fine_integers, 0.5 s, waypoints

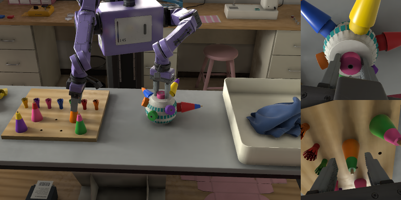R 536 -367 103, -8 -18 -98, 93 -37 -1, 56. L 603 -1 132, 1 -1 -100, 68 73 0, 40. Base. Camera 1866 -440 940, -81 25 -53, 29 96 0
53581,-36676,10285,25044,16998,-2620,5560,60263,-51,13226,11446,29179,-49,4015,0,0,0

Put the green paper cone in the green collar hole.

53230,-37520,5305,25020,17006,-2614,5560,60285,-59,12810,11468,29186,-48,3227,-4,1,-1
